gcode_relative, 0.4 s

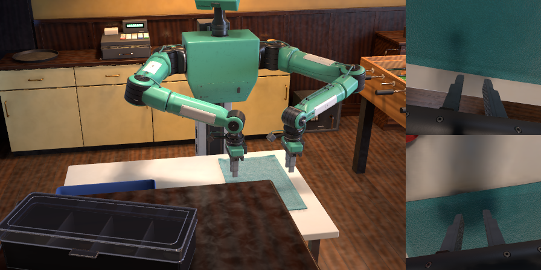R 587 -43 75, -2 0 -100, -100 0 2, 30. L 590 176 76, -3 0 -100, -100 0 3, 30. Base. Camera 2127 -396 954, -90 14 -42, 16 99 -1

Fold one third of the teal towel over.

T1 G91 G1 X90.3 Y-0.3 Z3.0
T2 G91 G1 X89.0 Y0.1 Z4.0 A0.0 B-0.6 C0.5 S29.7
